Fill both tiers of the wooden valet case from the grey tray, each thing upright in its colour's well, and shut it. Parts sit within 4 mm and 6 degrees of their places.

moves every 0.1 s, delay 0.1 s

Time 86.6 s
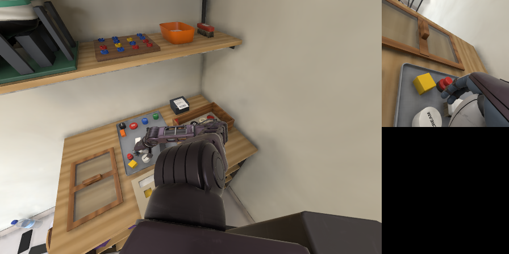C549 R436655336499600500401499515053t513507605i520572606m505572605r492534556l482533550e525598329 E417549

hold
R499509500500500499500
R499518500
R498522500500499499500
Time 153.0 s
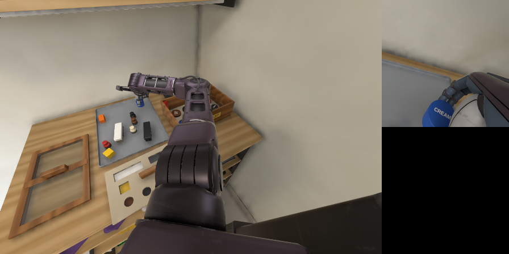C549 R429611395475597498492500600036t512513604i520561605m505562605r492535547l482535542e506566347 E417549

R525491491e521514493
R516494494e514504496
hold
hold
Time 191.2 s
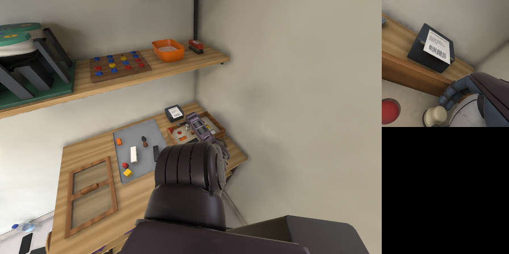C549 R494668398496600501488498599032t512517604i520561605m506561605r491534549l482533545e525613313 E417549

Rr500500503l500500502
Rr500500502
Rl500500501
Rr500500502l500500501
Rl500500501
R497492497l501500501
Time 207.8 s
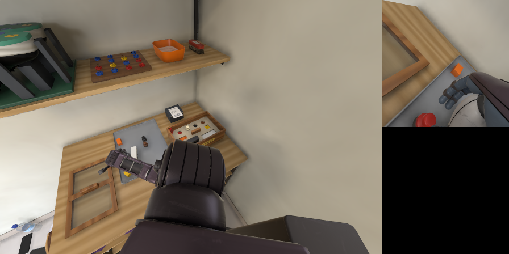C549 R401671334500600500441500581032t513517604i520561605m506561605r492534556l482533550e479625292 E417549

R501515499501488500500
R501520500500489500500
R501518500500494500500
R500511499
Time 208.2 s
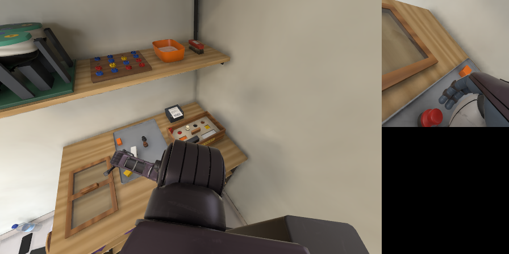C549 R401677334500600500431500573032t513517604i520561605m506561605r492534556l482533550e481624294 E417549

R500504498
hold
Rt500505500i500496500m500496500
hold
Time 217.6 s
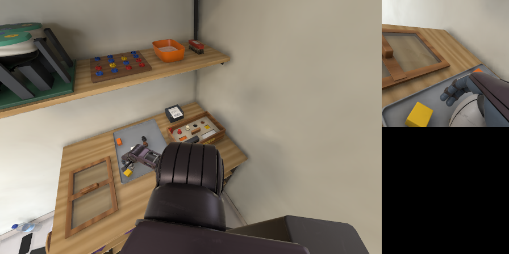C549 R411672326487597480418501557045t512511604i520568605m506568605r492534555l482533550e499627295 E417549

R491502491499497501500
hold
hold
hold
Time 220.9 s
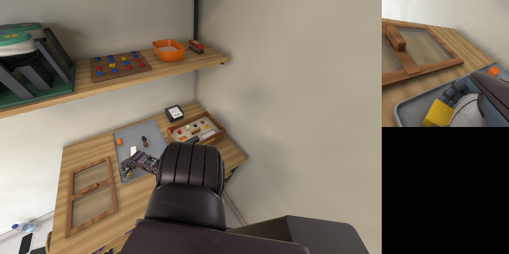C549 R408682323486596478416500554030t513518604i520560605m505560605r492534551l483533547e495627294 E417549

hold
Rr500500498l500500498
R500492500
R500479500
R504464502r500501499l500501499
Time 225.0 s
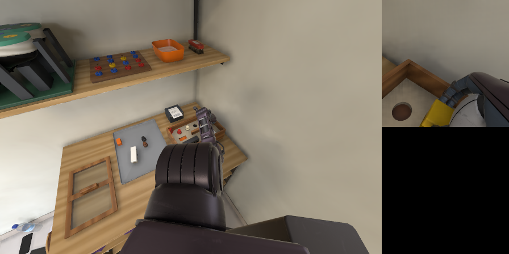C549 R529663403487597521585500552030t512518604i520560605m505560605r491536547l482535543e520615313 E417549

R499509499
hold
hold
hold
hold
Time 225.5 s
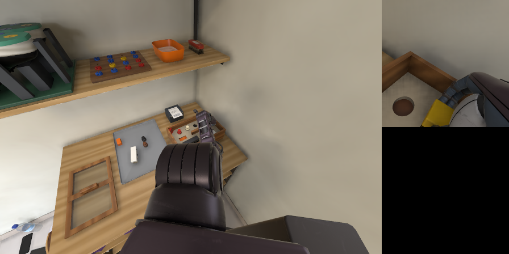C549 R529667404487597521585500552030t512518604i520560605m505560605r491536547l482535543e519615314 E417549

hold
R498499499
hold
R498498499
hold
Rt500514497
hold
R499501498497500497500
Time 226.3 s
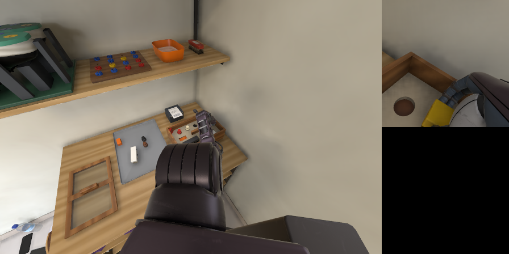C549 R529667404487597522585500552030t512518604i520560605m505560605r491536547l482535543e519615314 E417549

R499502499491500494500
R498503499490500493500
R498503500
R498503499498500498500
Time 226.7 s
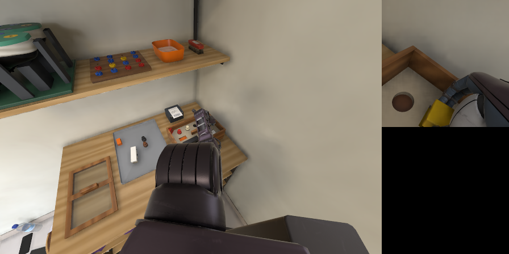C549 R529668403494599512585499553030t511518604i520560605m505560605r491536547l482535543e517612317 E417549

R499501499
R499500500
R499499500501500501500
R498500500503500502500
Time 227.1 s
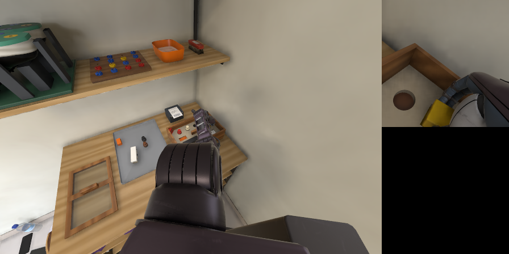C549 R529669404494599511585499553030t511518604i520560605m505560605r491536547l482535543e516612319 E417549

R499502498505500503500
R500503496507500504500t502514497i499494499
R501503496507500504500
R501502496505500503500t501507499i500497500m500497499
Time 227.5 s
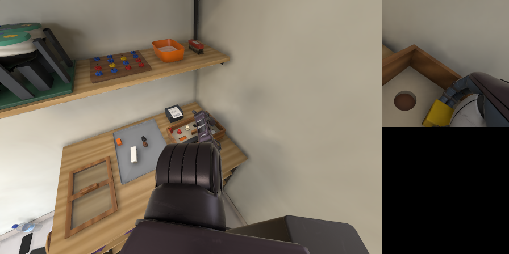C549 R529670404490598518585499552030t512518604i519560605m505560605r491536547l482535543e517613316 E417549

R500500498503500502500t499500500i501500500m500499500
Rt499498500i500502500m500502500
Rt499496500i500504500m500504500
Rt500497500
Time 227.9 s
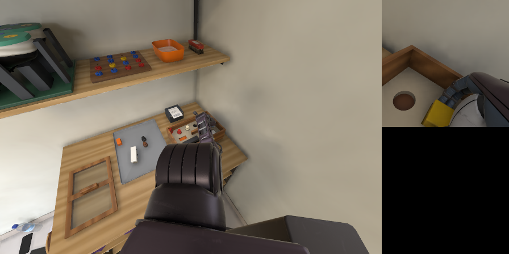C549 R529671403487597522585499552034t511516605i520561605m505562605r491536547l482535543e518615314 E417549

Rr500500501l500500501
Rt501499500m500501500r500499503l500499503
Rt501500500i500501500m500501500r501497504
Rr500499505l501498504
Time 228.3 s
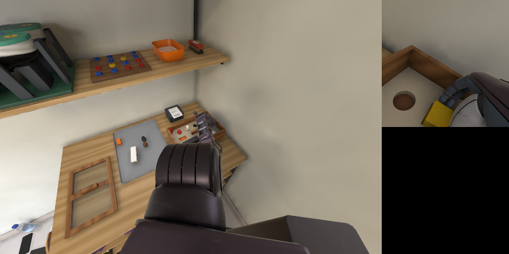C549 R529671403488597521585499552039t512513605i520564605m506564605r491535549l481535545e518615314 E417549

Rl500499502
Rr500499502
Rr500500502l500500501
hold
R499497499r500500502l501500501
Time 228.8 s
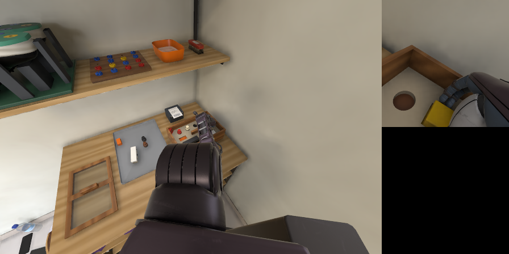C549 R529671403488597521585499552039t512513605i520565605m506565605r492534554l481533548e518615314 E417549

R497485498l501500501
R493473497t501501500i500499500m500499500r500500501l501499502
R482465496500498499500t501506500i500497500m500498500
R471466494499494499500t500504500m500497500l500500501
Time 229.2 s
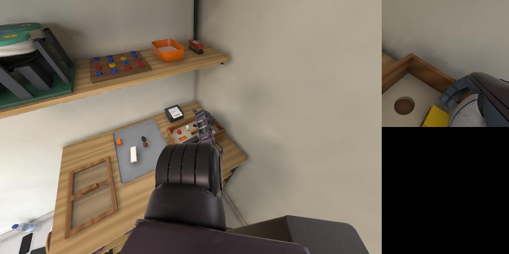C549 R528664403488597522585499553038t513514605i520564605m506565605r492534555l482533549e519615312 E417549

R463473493499488498500t500505499i500497499
R459482492499483497500t499500500i500499500m499500500
R455489491499481496500t500499500m500499500e499503496
R450494491498480496500e497502498
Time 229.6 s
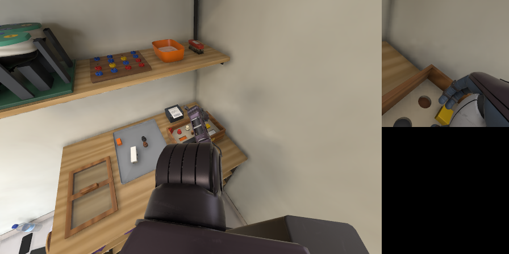C549 R514654400488598518575497566031t512518604i520561605m505563605r492534555l482533550e518617310 E417549

R445496490498479497500e493502500
R442497490498479497500e489502501
R441498489499479497500e487501503
R442498489499480496500e486500505
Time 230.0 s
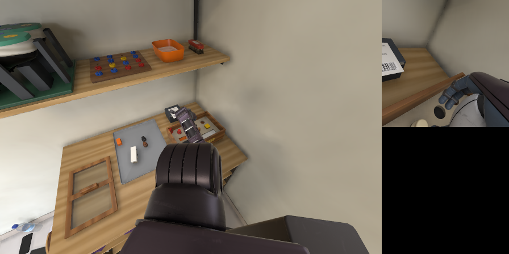C549 R492653397488599513553495584032t513517604i520562605m505561605r492534555l482533550e515619309 E417549

R442498489499480497500
R442498489498480497500
R442498489498480497500
R442498489498479497500
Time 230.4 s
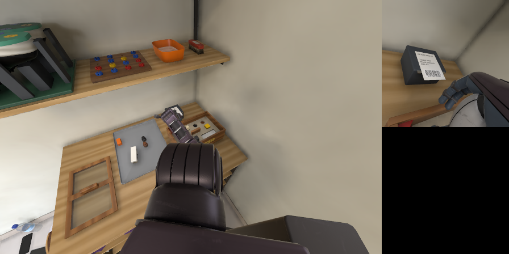C549 R470652392491599508529495596032t513517604i520562605m505561605r492534555l482533550e509619311 E417549

R441498489499479497500
R442497489499480497500
R442497489499480497500
R443498489498480497500
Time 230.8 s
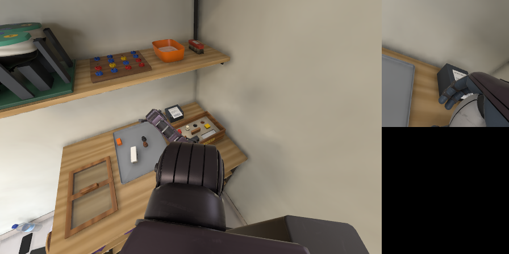C549 R447652388494600504501496600032t513517604i520562605m505561605r492534555l482533550e500617315 E417549

R444498490498480497500
R446498490499481497500
R454497491499484497500
R464497492499487498500
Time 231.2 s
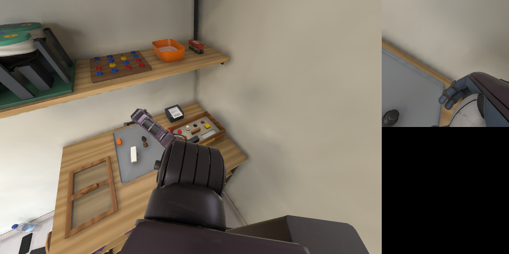C549 R426651384498600501475498597032t513517604i520562605m505561605r492534555l482533550e488613318 E417549

R476498494499491499500
R484499496500494500500
R492499498500497500500
hold
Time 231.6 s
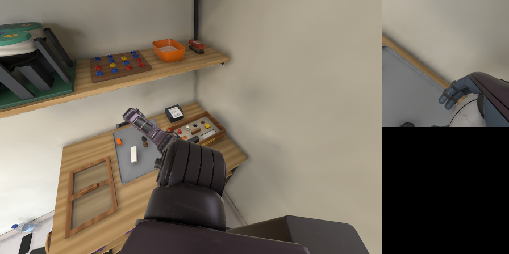C549 R417651383500600500464500593032t513517604i520562605m505561605r492534555l482533550e480610320 E417549

hold
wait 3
R501500498
hold
hold
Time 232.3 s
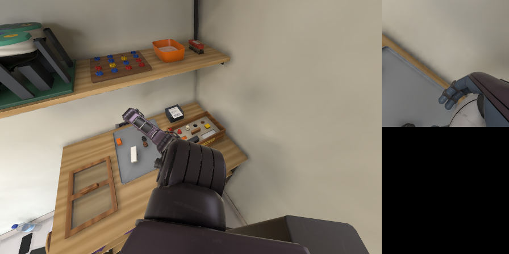C549 R417651383500600500463500593032t513517604i520562605m505561605r492534555l482533550e480610320 E417549

R501499499
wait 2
R501501499
R500508499e502507503
R500517499e502516503
R500524499e501523502
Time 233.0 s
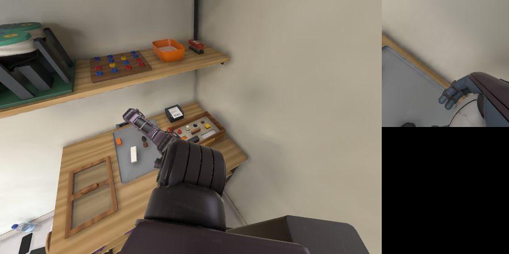C549 R417651383500600500463500593032t513517604i520562605m505561605r492534555l482533550e480610320 E417549

R500528499e500524500
R500528499e499524499
R501525498e499523500
R501519498e500522501
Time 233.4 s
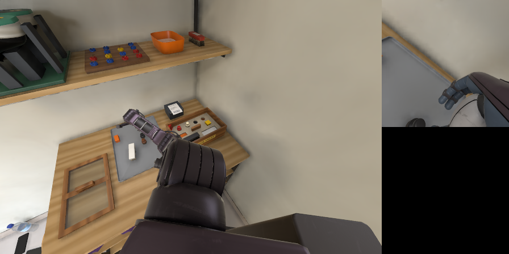C549 R417653383500600500463500593032t513517604i520562605m505561605r492534555l482533550e480609320 E417549

R501511499e501518502
hold
R500500499
hold
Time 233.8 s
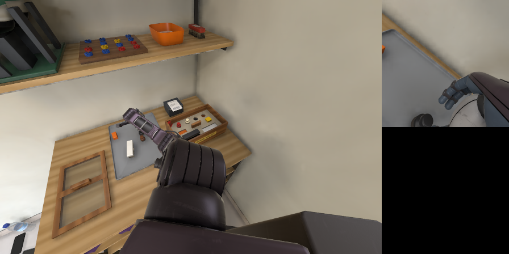C549 R417651383500600500463500593032t513517604i520562605m505561605r492534555l482533550e481609320 E417549

R500500498
hold
R500500499500501500500
R500504500500508500500
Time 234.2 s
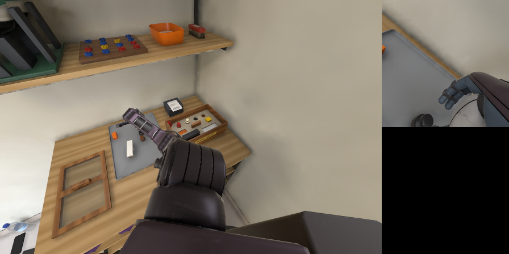C549 R417651383500600500463500593032t513517604i520562605m505561605r492534555l482533550e480609320 E417549

R501507500500513500500
R501506499501511500500
hold
R500500499
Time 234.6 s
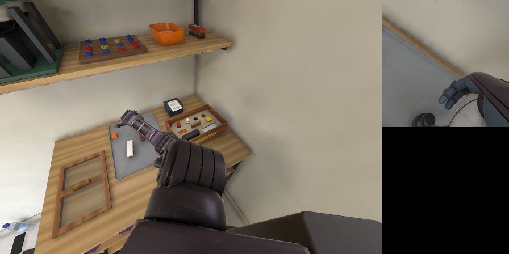C549 R417653383500600500476500597032t513517604i520562605m505561605r492534555l482533550e478610319 E417549

hold
hold
R501504499500496500500
R501513499499489500500
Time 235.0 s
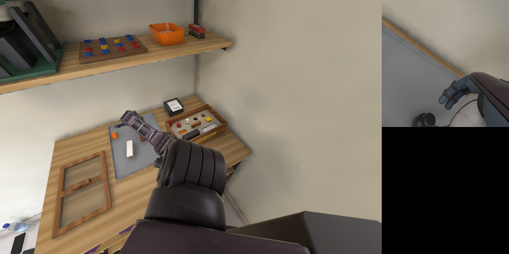C549 R417653383500600500475500597032t513517604i520562605m505561605r492534555l482533550e477610319 E417549

R501519500499488500500
R500520500500492500500
R500514499
R500507498
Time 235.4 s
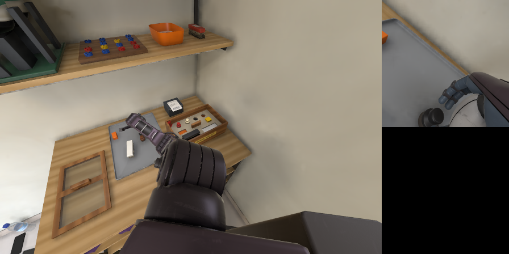C549 R417660383500600500463500593032t513517604i520562605m505561605r492534555l482533550e478610319 E417549

hold
Rt500501500i500498500m500499500
Rt500505500i500495500m500495500
R500499499i500495500
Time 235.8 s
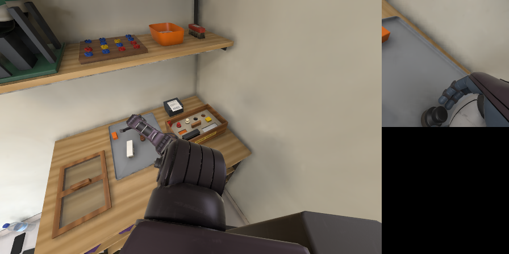C549 R417662383500600500463500593031t513517604i520560605m505561605r492534555l482533550e478610319 E417549

Rt500504500i500495500m500495500
Rt500504500i500495500m500495500
Rt500504500i500494500m500495500
Rt500504500i500494500m500495500
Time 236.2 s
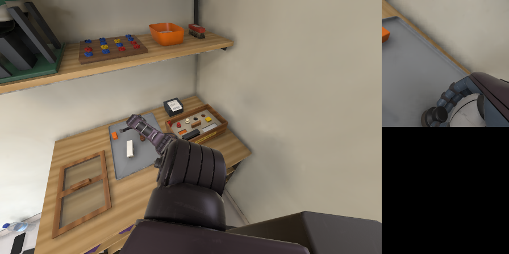C549 R417661383500600500463500593019t513523604i520554606m505554605r492534555l482533550e478610319 E417549

Rt500499500i500499500m500495500
Rt500504499i499497499m500499499
Rt501511497i499495498m500498498r500500498l500500499
Rt501515496i499494498m500497498l500500498
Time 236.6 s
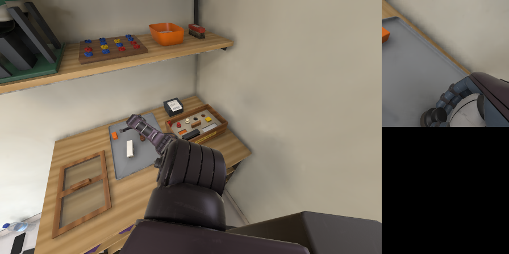C549 R417661383500600500463500593017t512522605i520552606m506551605r492534555l482533550e478610319 E417549

Rm499496498r500500497l501500498
Ri499493498m499495498l501500498
Rt502512497r500500498l501500498
Rr500500498l500500498
Rt502513496i499492497m500495498r500500498l500500498
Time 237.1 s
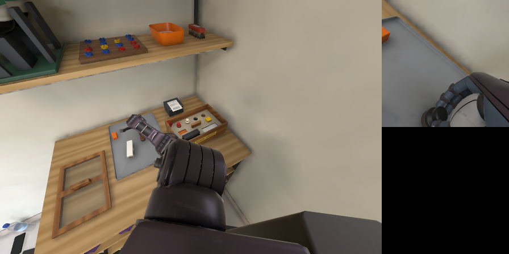C549 R417661383500600500463500593015t512525604i520552606m505552605r492534552l483533547e478610319 E417549

R500496499r500500498l500500498
R501484499r500500498
R503470500t502513496m500494498r500501498l500501498
R509457501
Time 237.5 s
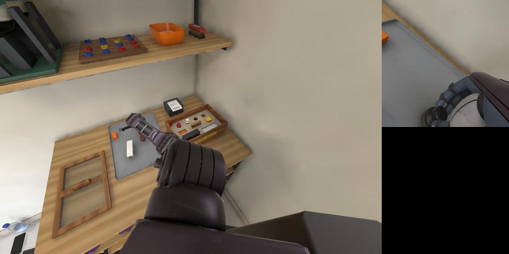C549 R417658383500600500463500593014t512525604i521552605m505551605r492533549l482533544e479610319 E417549

R516451503
R527451506500501500500
R537458508500503500500i498491497m500495498r500501499l500501499
R547468510500505500500
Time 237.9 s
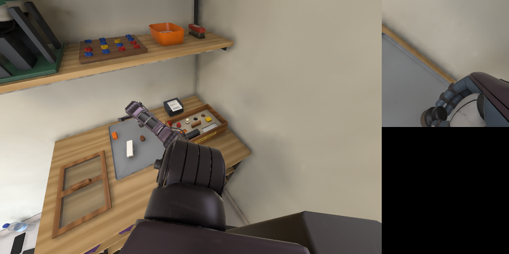C549 R425640385500600500464500593014t512525604i521552605m505551605r492534548l482534543e486609323 E417549

R552477512500506500500e541494511
R556486513500506500500e547491511
R557490514501506499500r499501499e553485512
R557493514501505499500e555479511
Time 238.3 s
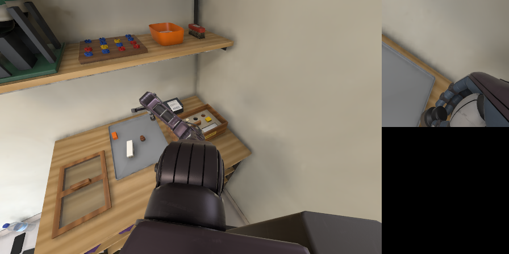C549 R445632390499600501471499596014t512525604i521552605m505551605r492535547l482535542e501607327 E417549

R557493514501505499500e554474509
R557493513500505500500e551472506
R557493513500506500500e548471503
R556493513500506500500e543472500
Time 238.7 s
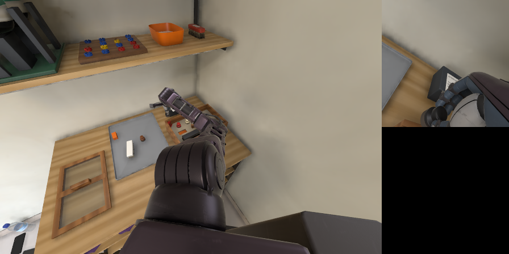C549 R467629396500600501478499598014t512525604i521552605m505551605r491536547l482535542e522598330 E417549

R556494514501506499500e535481494
R556496514501505499500e527491489
R555502513501506499500e520501486
R553512513501506500500e513507486
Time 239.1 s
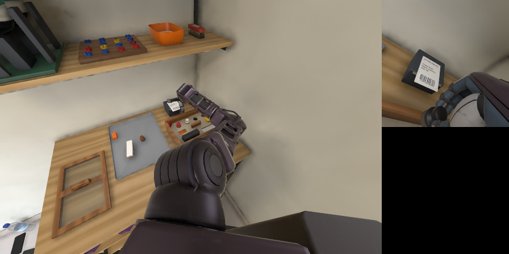C549 R489627402500600502485498599014t512525604i521552605m505551605r491536547l482535542e537590328 E417549

R547523511501505500500
R535534508
R521539504500501499500
R509535501
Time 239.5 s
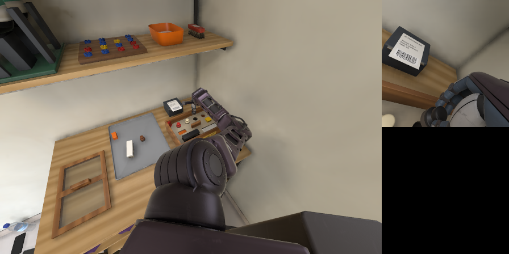C549 R506637406500600503491497600014t512525604i521552605m505551605r491536547l482535542e541593323 E417549

R503525500
R500513499
Rt503514496i497491497
hold
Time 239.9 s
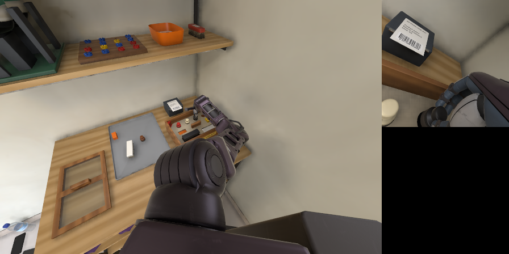C549 R508647407500600502491498600014t512525604i521552605m505551605r491536547l482535542e539597321 E417549

hold
hold
hold
R497499499
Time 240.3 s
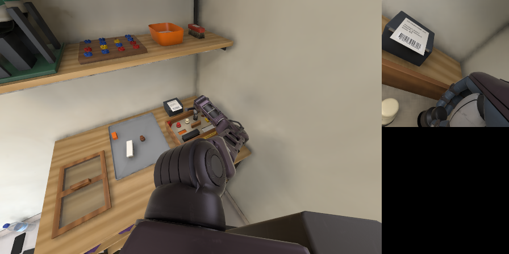C549 R508646407500600502491498600015t514525604i520552605m505551605r491536547l482535542e539597321 E417549

hold
R497499499
hold
Rt501514496
hold
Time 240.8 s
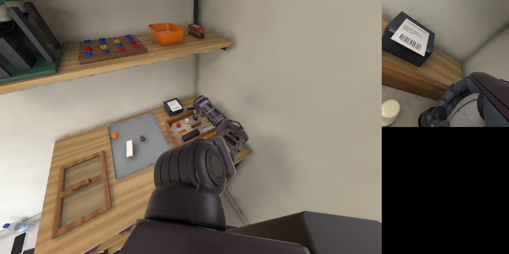C549 R507646407500600503491498600015t514525604i520552605m505551605r491536547l482535542e539597321 E417549

hold
R500503500501500499500
R500507500502500498500
R500510499
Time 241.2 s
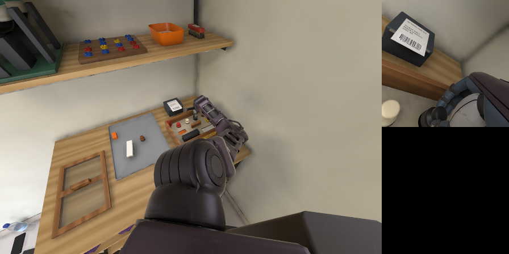C549 R507647407501600503491497600015t513525604i520552605m505551605r491536547l482535542e539597321 E417549

R499509499t500510497i499493498m500497498
R499505499t500503500i500498500m500499500
Rt500499500i500501500m500501500
Rt500497500i500503500m500503500
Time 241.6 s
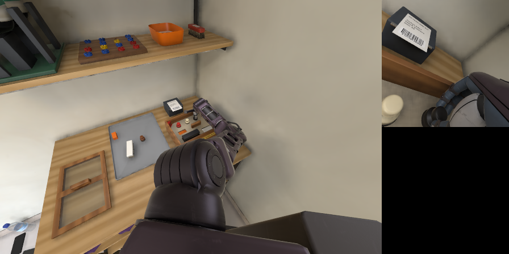C549 R508650407502600504491496600016t513524604i520553606m505551605r491536547l482535542e538598321 E417549

Rt500495500i500506500m500507500
Rt500492500i500509500m500510500r500500501l500499501
Rt500496500i500506500m500507500r500498505l500498504
Rr500499504
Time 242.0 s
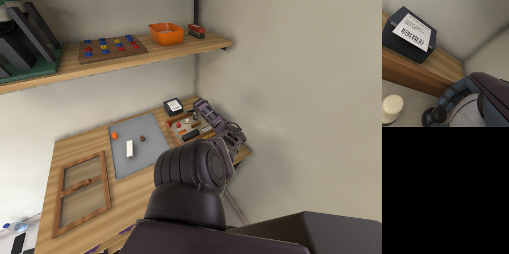C549 R508650407502600504491496600028t513519605i520559606m505558605r491536547l482535543e538598321 E417549

Rr501498504l501499505
Rr500499504
Rr500500504l501500503
hold
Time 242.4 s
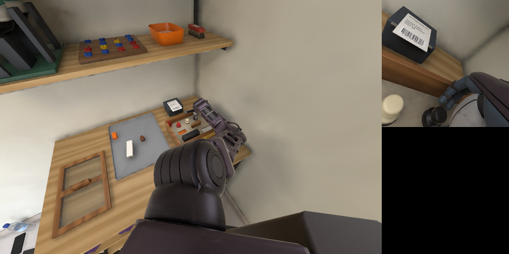C549 R508650407502600504491496600032t513517605i520562606m505562605r492533553l482533548e538598321 E417549

hold
R497487498
R493474497
R482466492500499500500
